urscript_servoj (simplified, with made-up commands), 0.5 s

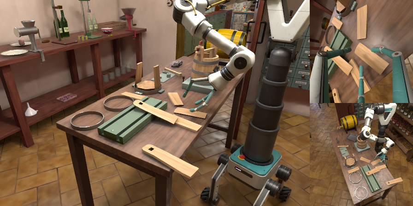R joints 78 25 -122 116 55 -104 -8, 465 -192 59, 23 -61 -76, -27 71 -65, 74, tips 0 -44 199, 37 22 200, -38 22 199. Torso joints 456. Base. Camera 1208 361 517, -61 -66 -45, -73 68 0
servoj([1.3537, 0.4286, -2.1353, 2.0263, 0.9534, -1.8125, -0.1343])
rq_move(147)
set_thumb([0.000, -0.044, 0.199])
set_index([0.037, 0.022, 0.200])
set_middle([-0.038, 0.022, 0.199])
set_torso([0.456])
set_base([0.000, 0.000, 0.0000])

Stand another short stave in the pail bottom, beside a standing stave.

servoj([1.3548, 0.1637, -2.2435, 1.9362, 1.0690, -1.9405, 0.0270])
set_thumb([0.000, -0.043, 0.199])
set_index([0.037, 0.021, 0.200])
set_middle([-0.038, 0.022, 0.200])
set_base([0.000, 0.000, -0.0003])
